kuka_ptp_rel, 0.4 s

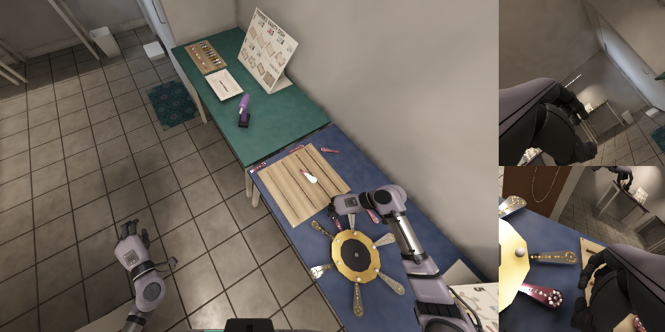R joints -8 45 106 81 -90 -83, 331 -375 39, -1 -1 -100, -9 100 -1, 3, tips 16 33 108, 22 58 109, 5 43 74, -11 40 66, -27 38 60. L joints -55 24 117 -96 -52 125, 261 400 144, 63 44 -64, -53 -37 -77, 34, tips 15 -22 125, 23 -72 125, 5 -72 125, -11 -40 66, -27 -38 59. Torso joints 634. Base. Head 0 66. Camera 220 0 786, 41 0 -91, 0 -100 0

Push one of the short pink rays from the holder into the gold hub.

R: PTP_REL {A1 1.03, A2 -4.33, A3 -4.65, A4 -4.08, A5 -0.84, A6 -4.84}
R: GRIP(4.1)
R: SET_index({index_x 0.1, index_y 0.2, index_z 0.9})
